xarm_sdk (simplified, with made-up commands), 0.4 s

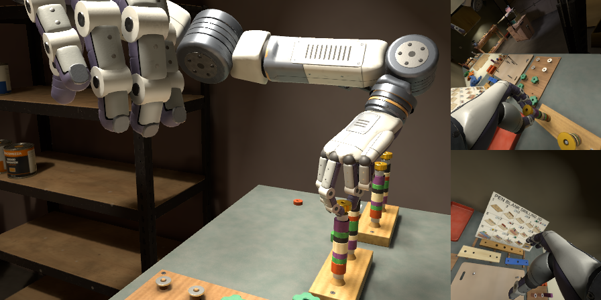R 634 53 355, 0 0 -100, 100 0 0, 96, tips 15 -12 123, 21 106 124, 4 106 125, -13 107 122, -28 104 102. L 566 458 152, 0 0 -100, 20 98 0, 18, tips 15 -30 124, 24 -62 126, 7 -64 125, -10 -43 56, -22 -42 51. Camera 870 -72 387, -70 67 -25, 69 72 0
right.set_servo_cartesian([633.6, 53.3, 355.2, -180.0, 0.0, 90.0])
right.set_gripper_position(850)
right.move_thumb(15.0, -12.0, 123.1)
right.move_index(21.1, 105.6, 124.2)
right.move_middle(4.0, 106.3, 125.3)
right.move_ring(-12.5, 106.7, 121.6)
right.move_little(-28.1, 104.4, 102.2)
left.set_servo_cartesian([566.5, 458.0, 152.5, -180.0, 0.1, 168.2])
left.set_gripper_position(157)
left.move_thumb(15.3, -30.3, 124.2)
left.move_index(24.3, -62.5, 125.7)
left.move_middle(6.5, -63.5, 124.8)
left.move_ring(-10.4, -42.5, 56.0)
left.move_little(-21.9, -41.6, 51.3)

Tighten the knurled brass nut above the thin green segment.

right.set_servo_cartesian([633.2, 53.1, 355.5, -180.0, 0.0, 90.0])
left.set_servo_cartesian([566.4, 458.2, 153.8, -180.0, 0.1, 193.3])
left.set_gripper_position(258)
left.move_thumb(15.1, -23.9, 124.3)
left.move_index(24.2, -69.8, 125.8)
left.move_middle(6.5, -69.6, 124.8)
left.move_ring(-10.3, -41.7, 57.7)
left.move_little(-21.2, -40.8, 52.1)
